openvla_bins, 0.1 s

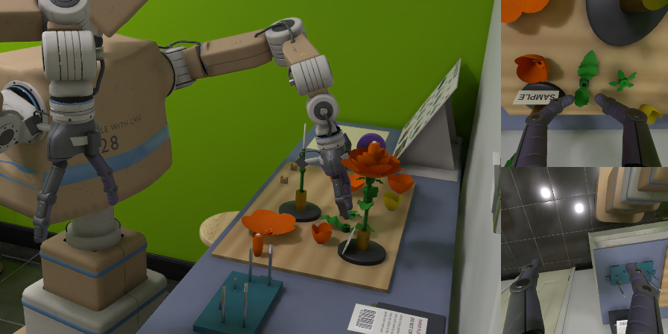R -254 69 939, -4 93 36, 50 -30 81, 126, tips 0 -74 146, 0 74 147. L 214 92 1399, 27 92 28, 27 -35 90, 31, tips 0 24 146, 0 -24 147. Base. Camera 651, 4 -93 -36

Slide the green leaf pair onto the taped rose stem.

128 128 128 128 128 128 255 128 128 128 128 128 128 128 128 128 128 127 128 63 128 128 128 128 128 128 128 128 128
